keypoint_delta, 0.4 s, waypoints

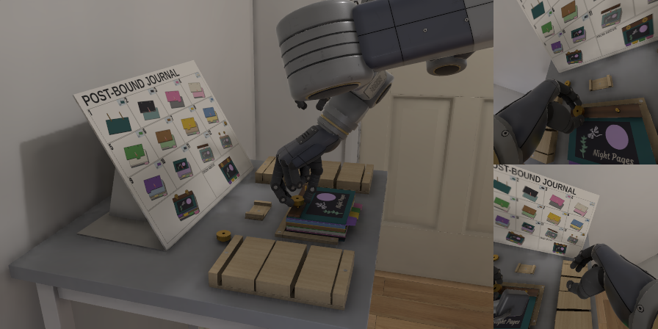R 131 224 983, -18 94 -28, -82 1 58, 26, tips 15 27 124, 23 67 125, 6 68 126, -10 40 66, -21 39 60. L 83 353 790, 0 100 0, 99 0 12, 18, tips 14 -29 124, 23 -62 125, 6 -62 125, -10 -43 56, -22 -41 51. Base. Camera 414, -1 34 94, 100 3 0

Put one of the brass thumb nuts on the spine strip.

R500500500504500497496500503t500500500i500499500m500500500r500500500l500500501 L499502500485500496515500504t500487496i499505498m500509496r500500500l500500500 B500500500
